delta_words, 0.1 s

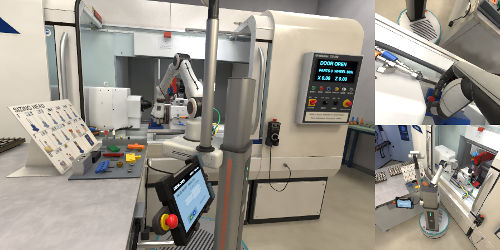R -219 314 1594, -1 79 61, -14 60 -78, 12, tips 30 26 178, 28 56 161, 9 62 105, -14 57 94, -30 55 85. Base. Camera 1273, 1 20 98, 100 -4 0

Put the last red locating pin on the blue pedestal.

R left 2 down 2 away 8 tipaway 1 close 12t500511499i500495497m500499500r500500500l500500500 B500500500
